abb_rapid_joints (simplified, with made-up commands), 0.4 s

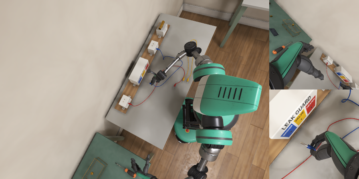R joints 32 63 -37 128 48 -92 160, 448 -235 82, 45 47 -75, -9 -82 -57, 7, tips 15 38 123, 24 61 125, 6 59 124, -10 43 56, -22 42 51. L joints 22 49 31 107 89 -86 61, 478 362 360, 21 -91 -36, -92 -31 25, 96, tips 15 12 123, 21 -106 124, 4 -106 125, -13 -107 122, -28 -104 102. Torso joints 254. Base. Camera 312 214 1402, 21 -28 -94, -98 -6 -20
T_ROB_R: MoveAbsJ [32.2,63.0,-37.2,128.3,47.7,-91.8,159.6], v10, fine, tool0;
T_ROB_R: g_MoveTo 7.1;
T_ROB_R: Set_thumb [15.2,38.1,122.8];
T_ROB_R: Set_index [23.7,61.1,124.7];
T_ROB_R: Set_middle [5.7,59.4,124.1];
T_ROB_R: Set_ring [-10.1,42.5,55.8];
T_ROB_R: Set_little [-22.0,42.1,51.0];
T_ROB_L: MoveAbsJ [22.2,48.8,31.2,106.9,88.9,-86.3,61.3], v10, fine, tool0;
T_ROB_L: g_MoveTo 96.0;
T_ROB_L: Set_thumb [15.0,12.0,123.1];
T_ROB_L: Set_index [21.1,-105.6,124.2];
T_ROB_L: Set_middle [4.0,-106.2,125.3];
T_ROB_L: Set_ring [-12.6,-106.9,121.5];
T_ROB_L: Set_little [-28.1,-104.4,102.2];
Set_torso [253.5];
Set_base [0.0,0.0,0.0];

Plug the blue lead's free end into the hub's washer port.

T_ROB_R: MoveAbsJ [30.3,64.9,-34.7,127.6,51.5,-88.8,160.1], v30, fine, tool0;
T_ROB_R: g_MoveTo 0.0;
T_ROB_R: Set_thumb [16.4,49.9,118.6];
T_ROB_R: Set_index [22.7,54.3,122.6];
T_ROB_R: Set_middle [5.4,53.6,121.7];
T_ROB_R: Set_ring [-10.6,42.1,56.2];
T_ROB_R: Set_little [-21.6,42.1,51.0];
